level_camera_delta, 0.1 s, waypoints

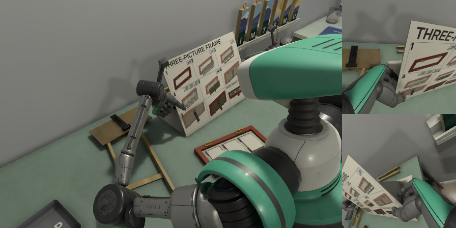R 306 641 1052, -63 21 -75, -60 48 64, 17, tips 15 24 124, 15 70 126, 6 43 73, -10 41 65, -22 40 59. L 29 640 795, 75 63 22, 59 -49 -64, 17, tips 15 -24 125, 15 -69 125, 7 -43 73, -10 -40 65, -22 -40 58. Base. Camera 743, 0 64 76, 100 0 0

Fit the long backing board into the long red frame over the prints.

R500500502500502500501t500500500i500500500m500500501r500499501l500500500 L500499499500501500499t500500500i500500500m500500501r500500501l501500502 B500500500
